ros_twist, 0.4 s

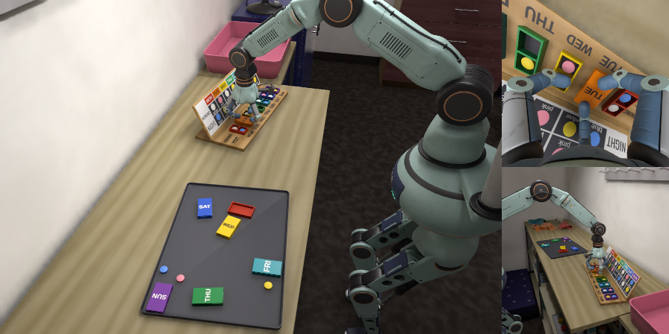R 567 -184 28, -1 -10 -100, 19 98 -10, 42, tips 0 -32 133, 26 12 127, -24 12 127. Base. Camera 305 907 741, 17 -75 -64, -98 -22 0

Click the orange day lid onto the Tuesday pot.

twist: {linear: {x: -0.002, y: 0.004, z: 0.107}, angular: {x: 0.00, y: 0.00, z: 0.00}}
gripper: {position: 0.060}
thumb: {thumb_x: 0.000, thumb_y: 0.000, thumb_z: 0.000}
index: {index_x: 0.003, index_y: 0.009, index_z: 0.007}
middle: {middle_x: -0.008, middle_y: 0.009, middle_z: 0.009}
cmd_vel: {linear: {x: 0.000, y: 0.000}, angular: {z: 0.000}}
